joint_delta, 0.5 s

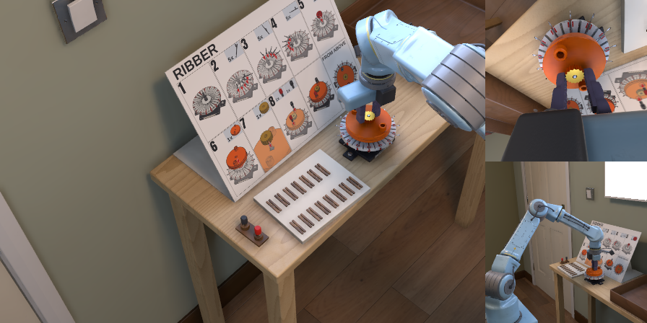R joints -30 45 -51 96 21 68 144, 593 -17 844, 1 0 -100, 30 95 1, 25. Torso joints 397. Camera 4 796 1887, 51 -40 -77, -69 -72 -8

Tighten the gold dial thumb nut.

R498501498500501501505515
